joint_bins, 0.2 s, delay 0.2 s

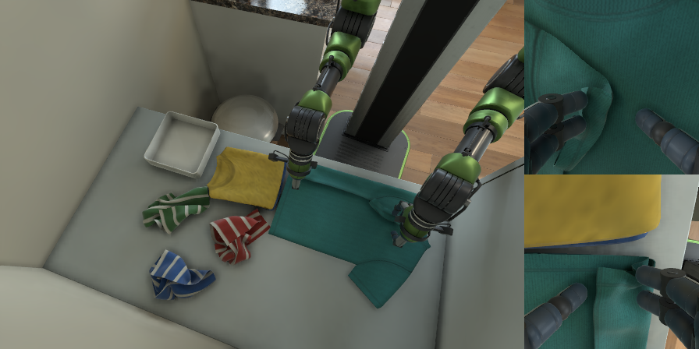R joints 0 2 94 7 -69 164, 501 -215 34, -20 -6 -98, -94 -26 21, 40, tips 0 -29 146, 12 28 146, -12 28 147. L joints -15 10 84 -11 -69 -157, 536 103 35, -21 -2 -98, 97 10 -21, 40, tips 0 29 146, 12 -28 147, -12 -28 147. Torso joints 718. Base. Camera 829 -139 831, -32 -20 -93, -43 90 -5

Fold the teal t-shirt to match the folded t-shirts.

128 128 128 128 128 128 82 128 128 128 128 128 128 128 128 128 128 128 128 128 128 128 82 128 128 128 128 128 128 128 128 128 128 128 128 128
